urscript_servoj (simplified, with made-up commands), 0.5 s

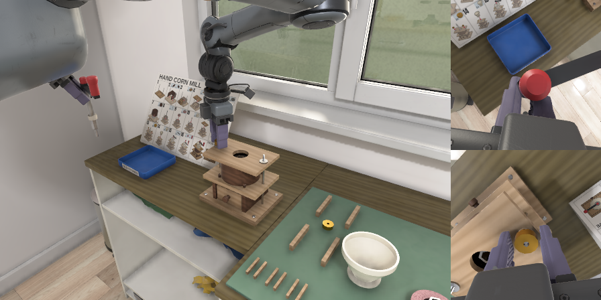R joints 76 37 -100 98 -72 -13 18, 452 -190 954, 0 1 -100, 75 66 1, 34. L joints 78 71 -99 115 -41 3 64, 453 239 1044, 23 -52 -82, -91 -42 0, 15. Torso joints 639. Base. Camera -299 -462 1366, 83 28 -49, 30 -95 -3
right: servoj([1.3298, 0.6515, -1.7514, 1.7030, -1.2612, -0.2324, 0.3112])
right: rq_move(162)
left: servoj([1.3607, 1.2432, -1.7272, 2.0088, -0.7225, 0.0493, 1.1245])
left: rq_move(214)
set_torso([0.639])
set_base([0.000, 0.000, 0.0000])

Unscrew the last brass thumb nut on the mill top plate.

right: servoj([1.3313, 0.6484, -1.7537, 1.6977, -1.2597, -0.2298, 1.4124])
left: servoj([1.3612, 1.2450, -1.7262, 2.0079, -0.7212, 0.0536, 1.1238])
left: rq_move(255)
set_base([0.000, 0.000, 0.0002])
